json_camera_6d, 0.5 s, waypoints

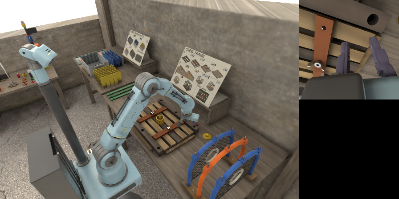R 249 147 1202, 16 65 74, 89 22 -39, 32. Base. Camera 950, -8 -80 -60
{"arm": {"position": [0.249, 0.147, 1.202], "rotation": [0.421, -0.726, 0.543, 0.892, 0.223, -0.394], "gripper": 0.032}, "base": [0.000, 0.000, 0.000]}

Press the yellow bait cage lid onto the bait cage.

{"arm": {"position": [0.356, 0.180, 1.169], "rotation": [0.452, -0.582, 0.676, 0.888, 0.224, -0.401], "gripper": 0.032}, "base": [0.000, 0.000, 0.000]}
